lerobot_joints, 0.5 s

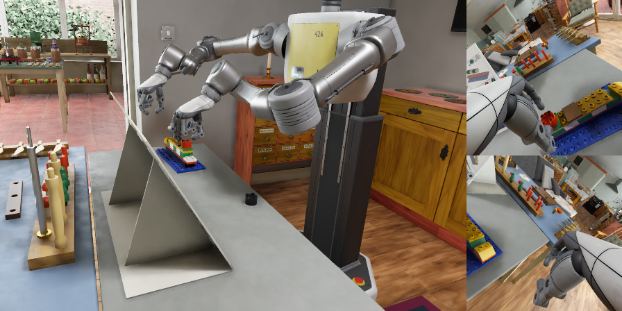R joints 22 82 -37 131 46 -56 51, 549 -380 114, 0 0 -100, 98 20 0, 15, tips 16 29 122, 18 72 123, 7 47 80, -11 44 71. L joints 64 23 -80 118 26 -97 103, 540 -93 91, 3 -5 -100, -100 2 -3, 20, tips 16 -25 122, 17 -75 124, 7 -48 76, -11 -45 68. Torso joints 669. Base. Camera 985 863 414, -52 -79 -33, -85 53 5
{"right_j1.pos": 22.1, "right_j2.pos": 81.5, "right_j3.pos": -37.4, "right_j4.pos": 130.6, "right_j5.pos": 45.6, "right_j6.pos": -56.4, "right_j7.pos": 51.0, "right_grip.pos": 14, "right_thumb_x.pos": 16.1, "right_thumb_y.pos": 28.7, "right_thumb_z.pos": 121.9, "right_index_x.pos": 17.8, "right_index_y.pos": 72.3, "right_index_z.pos": 123.5, "right_middle_x.pos": 6.7, "right_middle_y.pos": 46.9, "right_middle_z.pos": 79.7, "right_ring_x.pos": -10.6, "right_ring_y.pos": 43.6, "right_ring_z.pos": 71.0, "left_j1.pos": 64.0, "left_j2.pos": 22.9, "left_j3.pos": -79.9, "left_j4.pos": 118.1, "left_j5.pos": 25.8, "left_j6.pos": -97.5, "left_j7.pos": 103.2, "left_grip.pos": 19, "left_thumb_x.pos": 15.5, "left_thumb_y.pos": -25.2, "left_thumb_z.pos": 122.3, "left_index_x.pos": 17.5, "left_index_y.pos": -75.0, "left_index_z.pos": 123.7, "left_middle_x.pos": 7.0, "left_middle_y.pos": -47.6, "left_middle_z.pos": 75.5, "left_ring_x.pos": -10.6, "left_ring_y.pos": -44.5, "left_ring_z.pos": 67.5, "t1.pos": 669.2, "forward.pos": 0.0, "left.pos": 0.0, "turn_left.pos": 0.0}

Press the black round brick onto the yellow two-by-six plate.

{"right_j1.pos": 22.2, "right_j2.pos": 81.6, "right_j3.pos": -37.3, "right_j4.pos": 130.6, "right_j5.pos": 45.8, "right_j6.pos": -56.5, "right_j7.pos": 50.9, "right_grip.pos": 14, "right_thumb_x.pos": 16.2, "right_thumb_y.pos": 29.2, "right_thumb_z.pos": 122.0, "right_index_x.pos": 17.8, "right_index_y.pos": 72.1, "right_index_z.pos": 123.5, "right_middle_x.pos": 6.7, "right_middle_y.pos": 47.0, "right_middle_z.pos": 79.9, "right_ring_x.pos": -10.6, "right_ring_y.pos": 43.6, "right_ring_z.pos": 71.1, "left_j1.pos": 64.9, "left_j2.pos": 23.1, "left_j3.pos": -79.2, "left_j4.pos": 118.9, "left_j5.pos": 27.0, "left_j6.pos": -98.2, "left_j7.pos": 103.3, "left_grip.pos": 15, "left_thumb_x.pos": 15.6, "left_thumb_y.pos": -28.6, "left_thumb_z.pos": 122.3, "left_index_x.pos": 17.5, "left_index_y.pos": -72.8, "left_index_z.pos": 123.7, "left_middle_x.pos": 7.0, "left_middle_y.pos": -47.5, "left_middle_z.pos": 79.5, "left_ring_x.pos": -10.6, "left_ring_y.pos": -43.9, "left_ring_z.pos": 70.9, "t1.pos": 668.4, "forward.pos": 0.0, "left.pos": 0.1, "turn_left.pos": 0.0}
